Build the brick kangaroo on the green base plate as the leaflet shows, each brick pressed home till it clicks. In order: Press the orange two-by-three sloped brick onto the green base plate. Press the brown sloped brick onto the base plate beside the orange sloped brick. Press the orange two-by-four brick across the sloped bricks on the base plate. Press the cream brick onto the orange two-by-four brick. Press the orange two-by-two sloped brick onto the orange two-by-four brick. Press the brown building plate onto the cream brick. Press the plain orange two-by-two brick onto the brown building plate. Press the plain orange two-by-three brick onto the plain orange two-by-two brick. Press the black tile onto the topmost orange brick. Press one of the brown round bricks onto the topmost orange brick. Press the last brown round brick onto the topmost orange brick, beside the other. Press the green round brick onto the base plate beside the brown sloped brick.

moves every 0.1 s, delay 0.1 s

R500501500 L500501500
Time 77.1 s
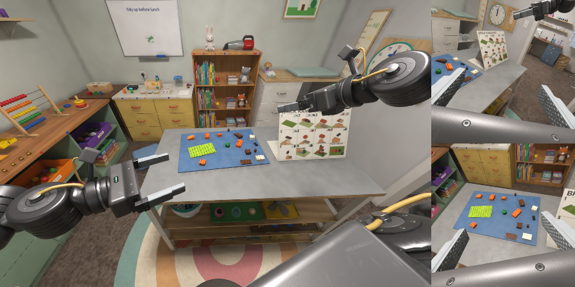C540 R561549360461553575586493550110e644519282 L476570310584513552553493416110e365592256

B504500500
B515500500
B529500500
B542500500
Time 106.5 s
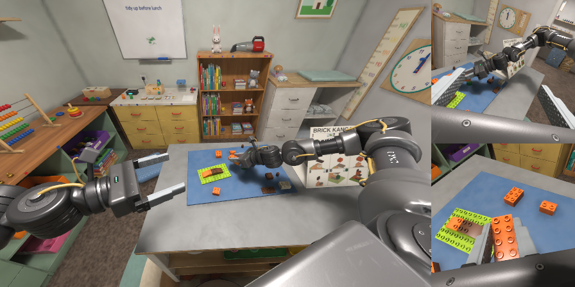C540 R521634385434556551561500579031e619564334 L476570310584513552553493416110e365591256

R480502493500480500500
R481505493500480500500
R481507492499480500500
R481507492499480500500
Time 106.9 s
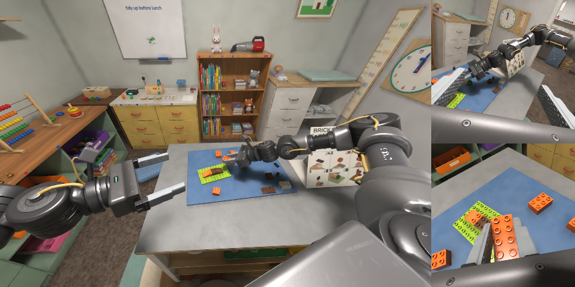C540 R513635382423556530536500593031e615563338 L476569310584513552553493416110e365591256

R480506492500480500500
R481506492500480500500
R482506492500481500500
R482506492500481500500
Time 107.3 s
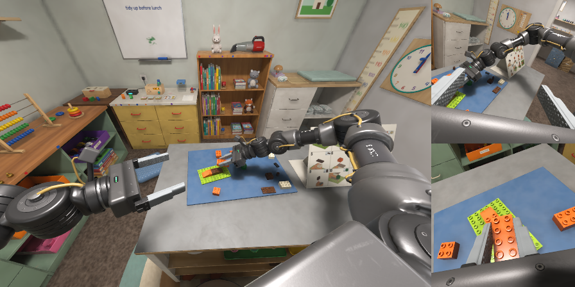C540 R505637378417556506508500600031e607563343 L476569310584513552553493416110e365591256

R482506492500480500500
R483506492500480500500
R484507493500482500500
R486507494500484500500
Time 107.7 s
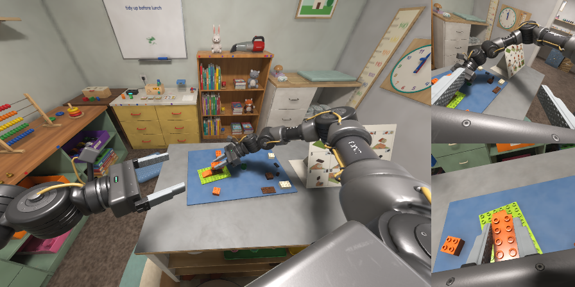C540 R498639375419556483480500598031e596564348 L476569310584513552553493416110e365591256

R490507496500489500500
R495506497500494500500
R498505498
R500504500
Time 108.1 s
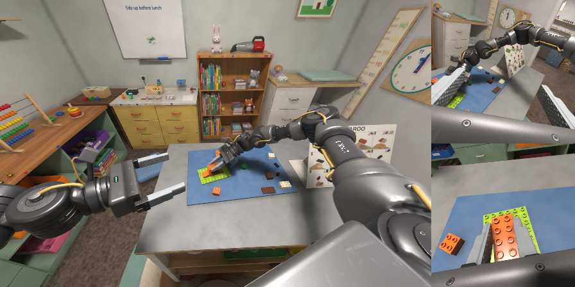C540 R494642373422556472466500594031e587565352 L476569310584513552553493416110e365591256

R500504500
hold
hold
hold
R501502500
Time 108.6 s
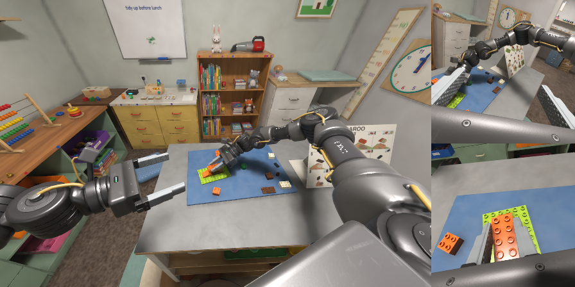C540 R494643373422556472466500594031e586566352 L476569310584513552553493416110e365591256

R501503501
R501504501
R500505500
R500505500
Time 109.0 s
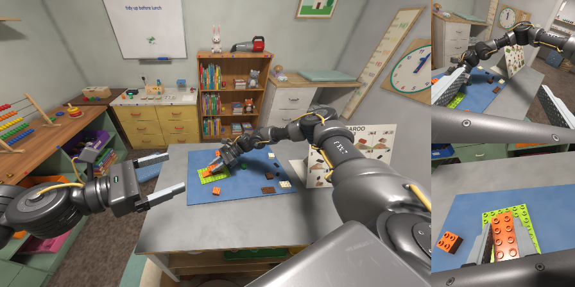C540 R494643373422556472466500594031e586566352 L476569310584513552553493416110e365591256

R500505500
R500506501
R501508500501500499500
R501512500501500498500
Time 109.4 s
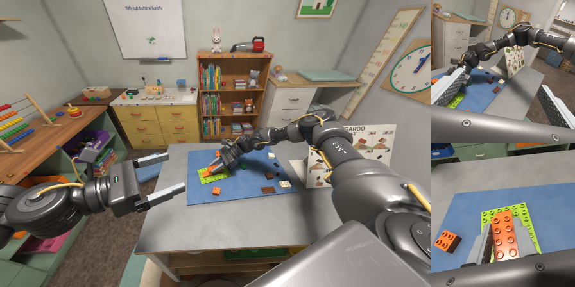C540 R494645374422555472466500594031e586567352 L476569310584513552553493416110e365591257

R501515501
R501515501
R501514501500500497500
hold
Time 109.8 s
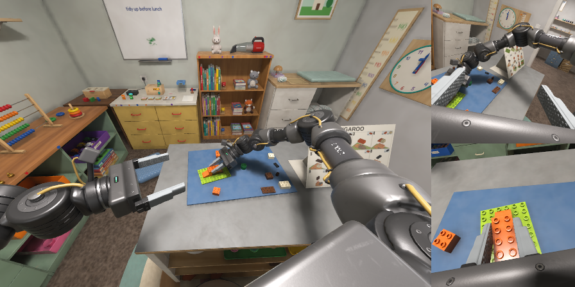C540 R494646375422556472466499594031e585568353 L476569310584513552553493416110e365591257

hold
R501508500500500499500e500495500
R501503500
R501502500499500500500
R501501500
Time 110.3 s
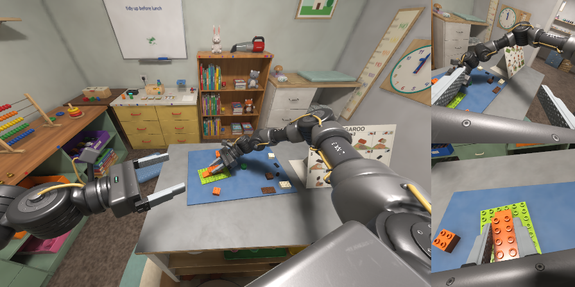C540 R494646374422556472466500594031e585567352 L476570310584513552553493416110e365591256

hold
R500501500500500500510
R500501500500500500509
hold
hold
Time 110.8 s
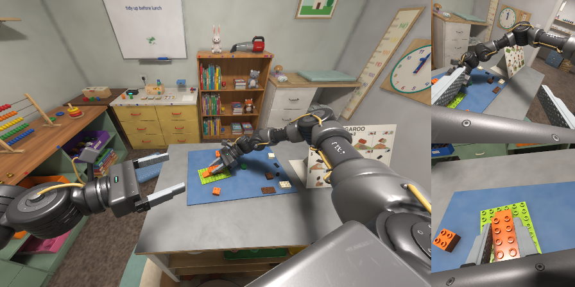C540 R494646373422556472466500594039e585567352 L476570310584513552553493416110e365591256

R500500500
R500493500
R501486500500501500500
R505482502500504500500
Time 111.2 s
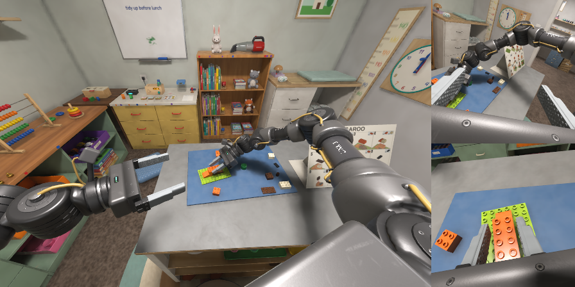C540 R495644373422556472466500594040e586566352 L476570310584513552553493416110e365591256

R512483505500508500503
R519489509500514500500
R524496511500518500500
R527500513500519501500
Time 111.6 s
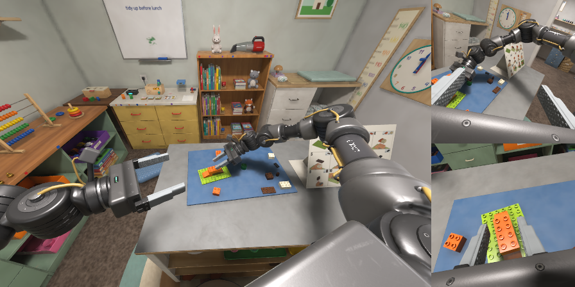C540 R500638376419556484480500598043e594562349 L476570310584513552553493416110e365591256

R528502513500519501500
R529503513500520500500
R529504512500520500500
R529504512500520500500
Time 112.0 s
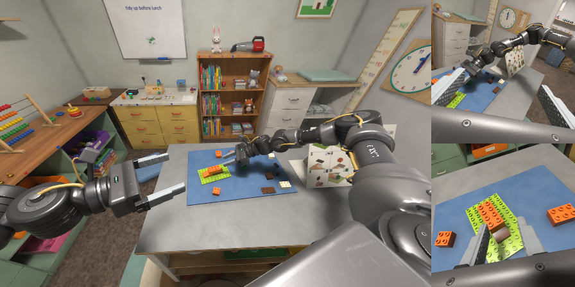C540 R512638382417556507508500600043e608563342 L476570310584513552553493416110e365591256

R529504512500520500500e524498483
R529504512500519500500
R530504512500519501500
R530503512500520501500
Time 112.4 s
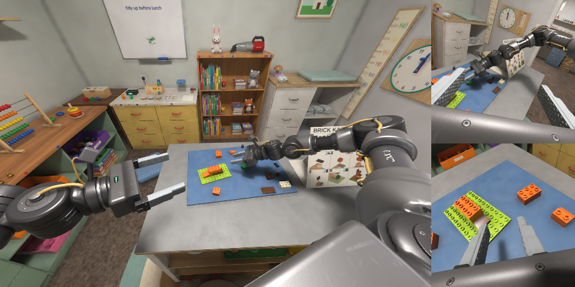C540 R524639387422555530536500593043e618564336 L476569310584513552553493416110e365591256

R531504512500520500500
R530504512501520500500
R531505512500520500500
R531503512500520500500
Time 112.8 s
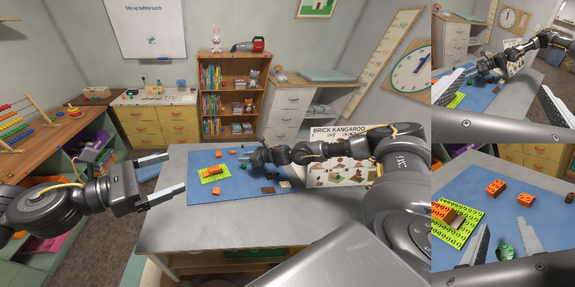C540 R537640392434555551561500579043e625565329 L476569310584513552553493416110e365591256

R531503512500520500500
R532504511501520500500e507497493
R532504511501519500500e506497494
R531504511500519500500
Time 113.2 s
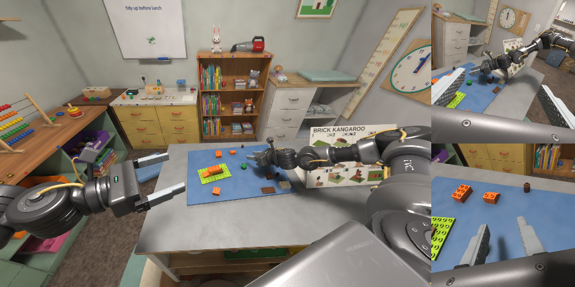C540 R550641397451555568581500559043e628566326 L476569310584513552553493416110e365591256

R532505510500520500500
R532504510500520500500
R532503510500520500500
R532503510500520500500
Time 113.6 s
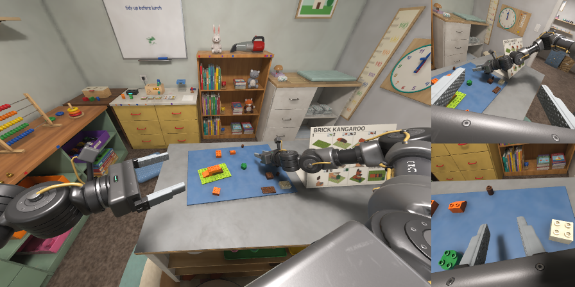C540 R563642402471555579594500534043e630566324 L476569310584513552553493416110e365591257

R533504509500520500500
R533504509500520499500
R531504508501519499500
R525504507500516500500
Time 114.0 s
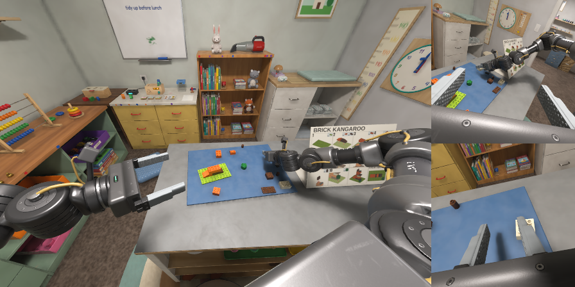C540 R577643406495554584600500506043e630566324 L476569310584513552553493416110e365591257

R519503504500512500500
R510501502
R504502500500502499500
R501501500500501500500
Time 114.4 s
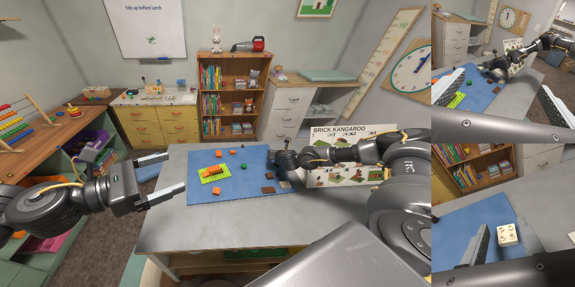C540 R583644407506554584600500492043e629567325 L476569310584513552553493416110e365591257

hold
hold
R500505502
R500510504
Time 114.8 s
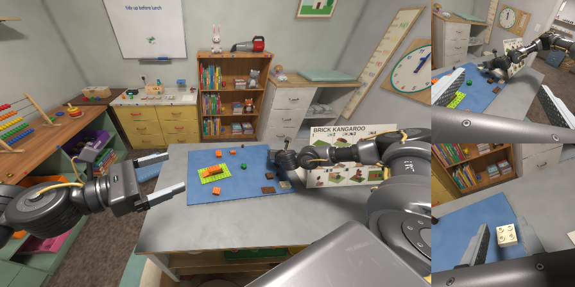C540 R583644407507554584600500492043e629567325 L476569310584513552553493416110e365591257

R500516505500499500500e493502507
R500519505
R500516504
R499511501
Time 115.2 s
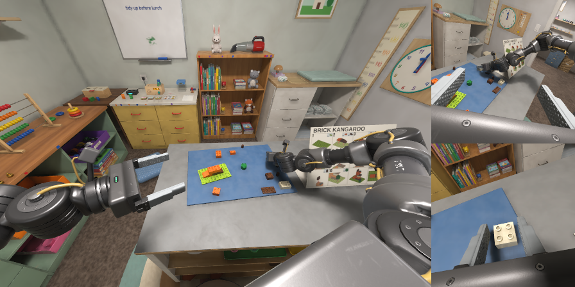C540 R583650409506554584600500492043e626569328 L476569310584513552553493416110e365591256

hold
R500502499
hold
R500501500499500500477
hold
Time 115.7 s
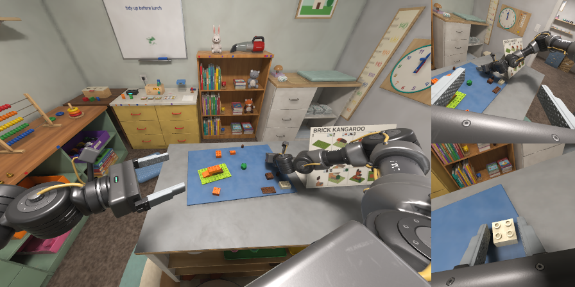C540 R583652409506554584600500492043e625570329 L476569310584513552553493416110e365591256

hold
hold
hold
hold
R498497499
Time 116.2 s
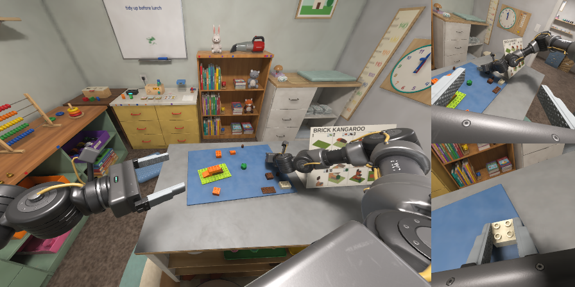C540 R583652409506555583600500492031e625570329 L476569310584513552553493416110e365591256

R494490498501499499500
R483486494501497500500
R469486488500495500500
R457488484500494500500
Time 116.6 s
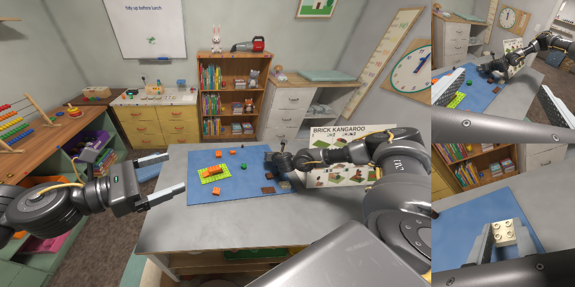C540 R579647408504554584600500495031e625569328 L476569310584513552553493416110e365591256

R448490482500493500500
R444491481500492500500e483498516
R444492480500492500500e479499518
R444492480500492500500e479500518
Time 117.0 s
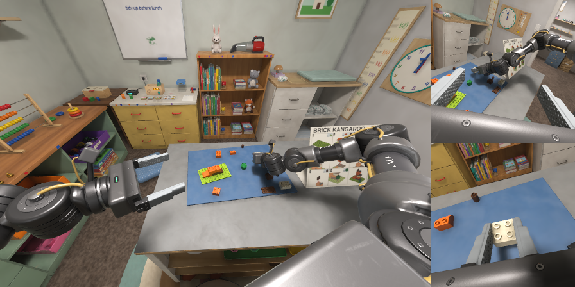C540 R557643400495554584600500506031e621569332 L476569310584513552553493416110e365591256

R445492480500492500500e476502518
R445492479500492500500e472501520
R444492479500491500500e468502520
R445493480500492500500e465509520
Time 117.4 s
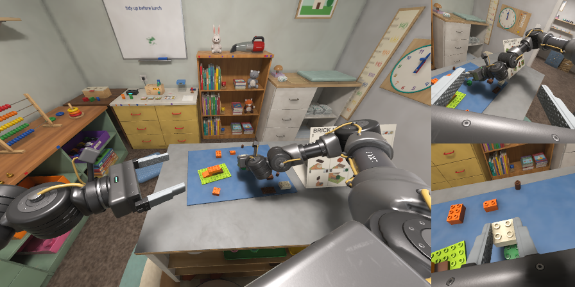C540 R534639391486554583599500517031e610570340 L476570310584513552553493416110e365591256

R446495480499492500500e460516518
R447498480499492500500e456524515
R450501481500492500500e454528511
R460505486500494500500e461525506
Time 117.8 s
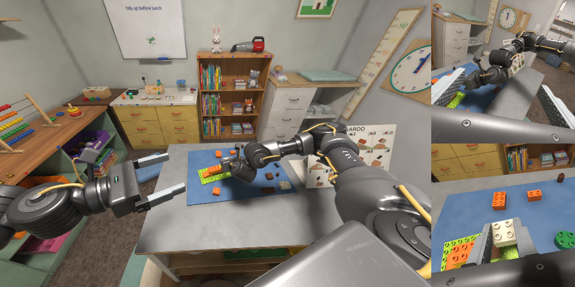C540 R511636382476555580596500529031e593576348 L476570310584513552553493416110e365591256

R473507491500496500500e473515503
R485508495e486505502
R495507498
hold
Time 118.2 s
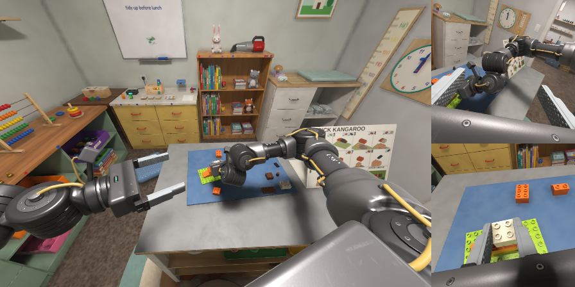C540 R501637378472554579594500533031e581583350 L476569310584513552553493416110e365591256

R501503501
hold
hold
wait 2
R501504501500499500500
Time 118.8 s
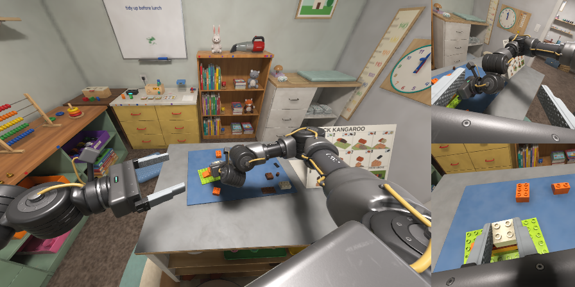C540 R501638378472555579594500533031e581582350 L476570310584513552553493416110e365591256

R501505502
R501506502
R501506501
R501506501
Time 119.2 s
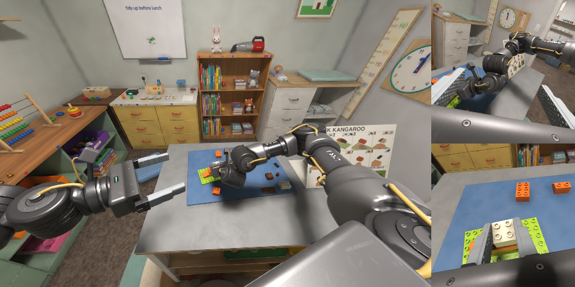C540 R501639378472555579594500534031e581578351 L476570310584513552553493416110e365591256

R501507501
R501507501
R501510501499500499500
R501512501
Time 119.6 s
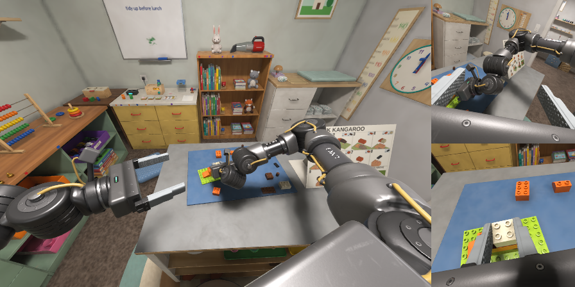C540 R501640379471554579594500534031e580575352 L476570310584513552553493416110e365591257

R501514501498500499500
hold
hold
hold
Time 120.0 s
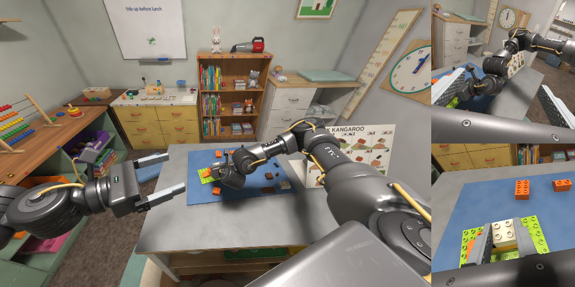C540 R501641379472554579594500534031e580575353 L476570310584513552553493416110e365591257

R501508501
R501504501499499500500
R500503501
R500503501500500500500
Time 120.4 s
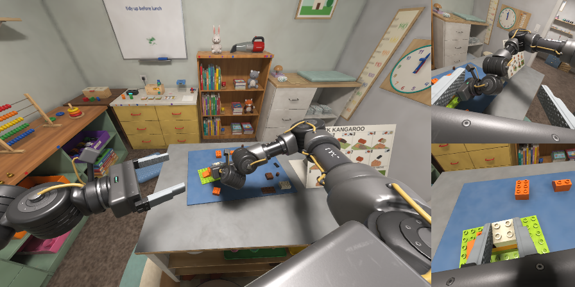C540 R501641379471554579594500534031e580575352 L476570310584513552553493416110e365591257

hold
R500503501500500500510
R500503501500500500509
hold
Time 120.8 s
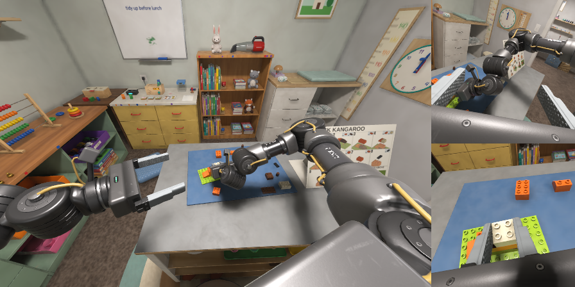C540 R501641379471554579594500534031e580575352 L476569310584513552553493416110e365591257

hold
R501501500
R501495500
R502488503
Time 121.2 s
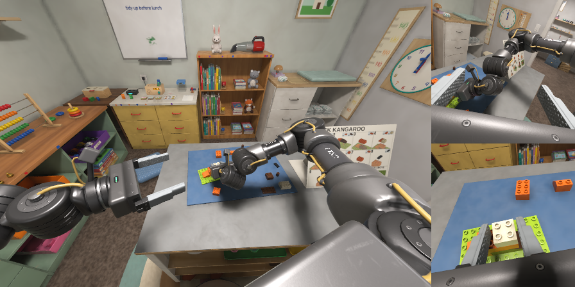C540 R501641379471554579594500534040e580575352 L476570310584513552553493416110e365591256

R508484511499501499500
R515486521497503499503
R523497533496505499500
R529508542495506498500
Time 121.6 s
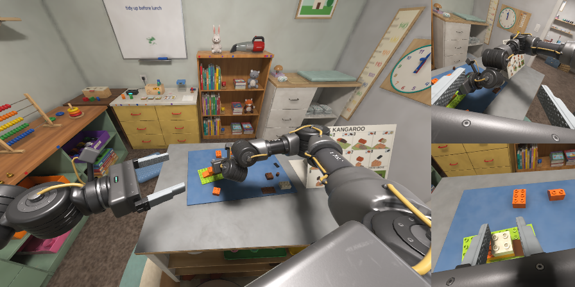C540 R504634382473556578595500533040e584579350 L476570310584513552553493416110e365591256

R532516547495506498500
R532519547495506499500
R531519546495506499500
R529518542495505499500
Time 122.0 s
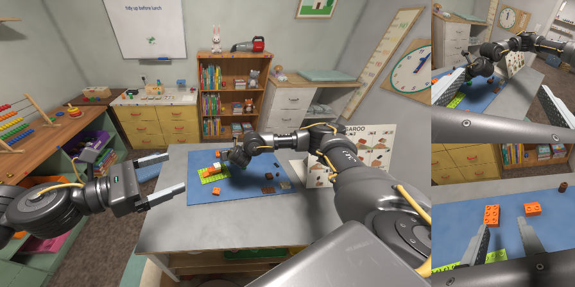C540 R516639401482562576597500524043e593576348 L476570310584513552553493416110e365591256

R522514532496504500500
R515510521498503500500
R507505510
hold
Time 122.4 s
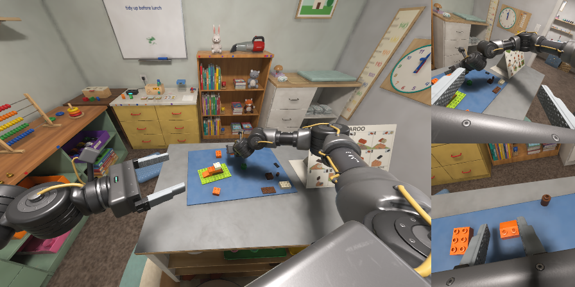C540 R525644414487567573598500518043e595576347 L476570310584513552553493416110e365591256

R500501500
hold
hold
R500505501
R500510503499500500500
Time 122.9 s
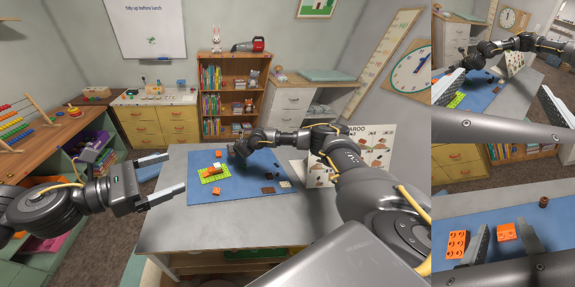C540 R526645415487567573598500518043e595576347 L476570310584513552553493416110e365591256

R500516504
R499519504
R499516502
R500509500
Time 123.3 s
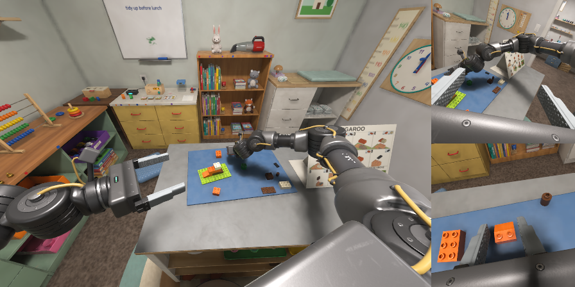C540 R526650417487567573598500518043e593579347 L476570310584513552553493416110e365591256

R501504500
hold
hold
hold
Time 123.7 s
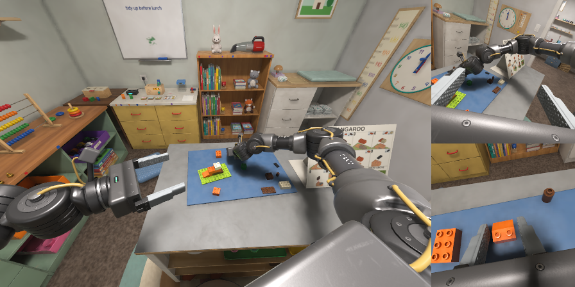C540 R526652417487567573598500518043e593580347 L476570310584513552553493416110e365591256

R500501500500500500477
hold
hold
hold
hold
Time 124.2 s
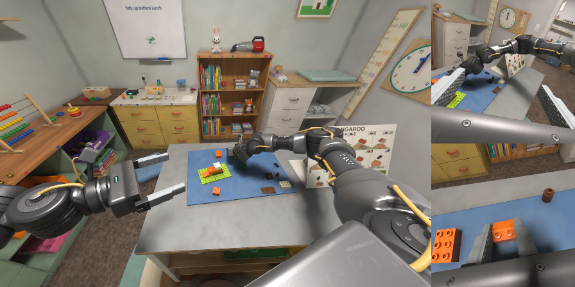C540 R526652417487567573598500518031e593580347 L476570310584513552553493416110e365591256

hold
R499497499
R498490498500498500500
R495485496500494500500
R491486492500489500500
R488489488500484500500
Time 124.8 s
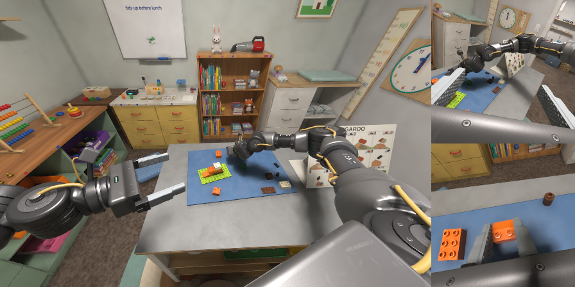C540 R525649416484567572598500521031e594578347 L476570310584513552553493416110e365591256

R486490485500481500500
R484492484500480500500
R484492483500480500500
R485492484500480501500
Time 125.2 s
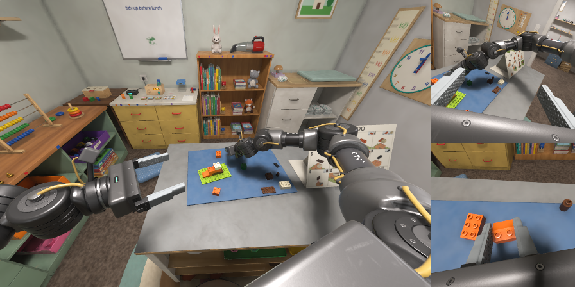C540 R519644410467567566590499545031e600575345 L476570310584513552553493416110e365591256

R485492484499480501500
R485492483499480500500
R486492483500480500500e505490499
R486492482500480500500e505489499
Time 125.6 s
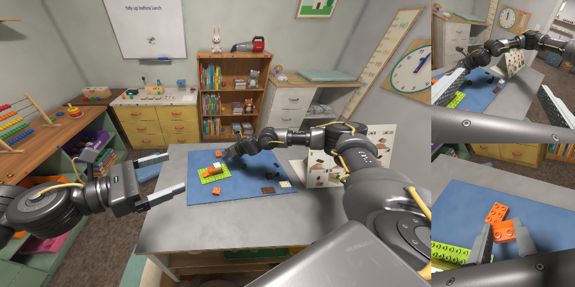C540 R513640403450567554573500568031e604572344 L476570310584513552553493416110e365591256

R485492482500480501500e503490500
R485492482500480501500
R486492483500480500500
R486491482500480500500
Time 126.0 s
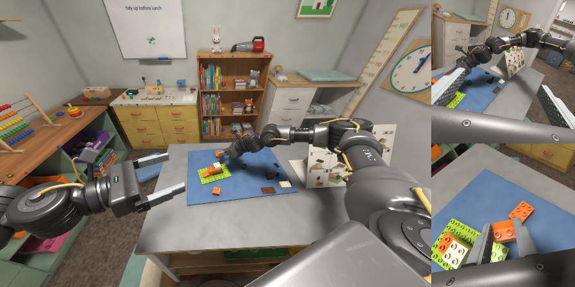C540 R507636396436567538551500586031e605569344 L476570310584513552553493416110e365591256

R487492482499480500500
R487492482499480500500
R487492482500480500500
R487492482500480500500
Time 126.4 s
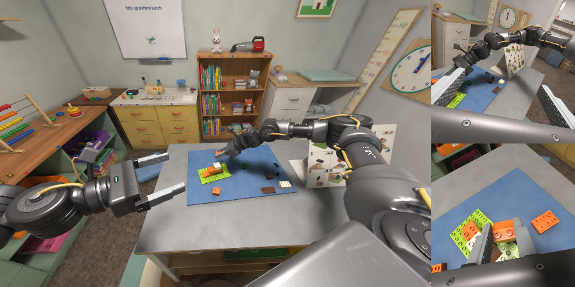C540 R502633389428567518525501597031e603567345 L476569310584513552553493416110e365591256

R488494482500480500500
R488495482500481500500
R488498481500480500500
R488500482500480500500
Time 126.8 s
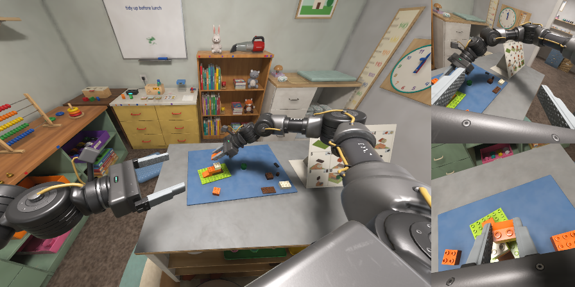C540 R497629381426567497497500600031e598564348 L476569310584513552553493416110e365591256

R489501483499481500500
R492506486499485500500
R494515490500490500500
R497520495500494500500
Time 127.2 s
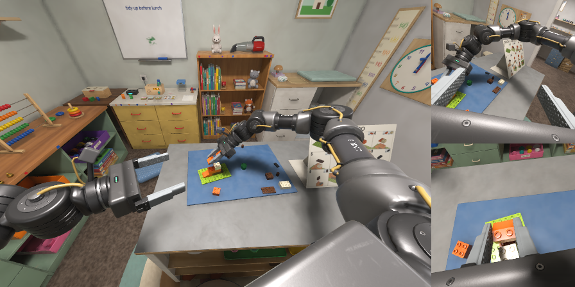C540 R493630374429567478471501596031e590562351 L476569310584513552553493416110e365591256

R499520497
R500515500
R500508500
R500504500
